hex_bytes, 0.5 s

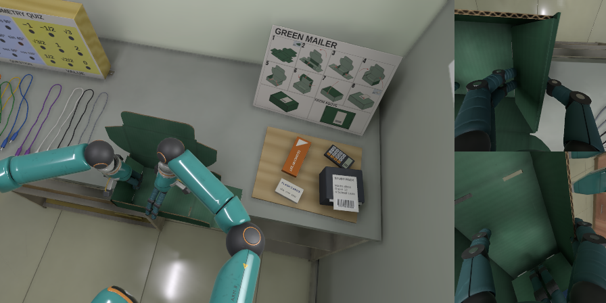R -170 974 286, -18 95 -26, -51 -31 -80, 126, tips 0 -75 146, 12 74 147, -12 73 147. L -301 975 340, 3 100 4, -98 2 21, 36, tips 0 24 145, 12 -29 147, -12 -28 147. Base. Camera 1855, 2 91 42, 100 -3 0

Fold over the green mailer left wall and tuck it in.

80080080080080080011A8008008008008147FF8008008007FA82385D86B810803D75800800800800800800800800800800800800
